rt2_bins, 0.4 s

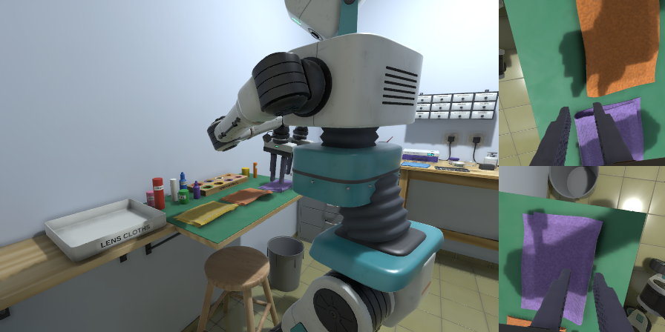R 449 -259 67, 11 11 -99, -96 -25 -14, 32. L 416 -123 67, 15 -6 -99, 96 25 13, 32. Base. Camera -274 572 336, 77 -61 -21, -62 -78 -1

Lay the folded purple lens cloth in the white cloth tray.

0 135 95 119 126 133 128 191 134 95 119 123 132 128 191 128 128 128
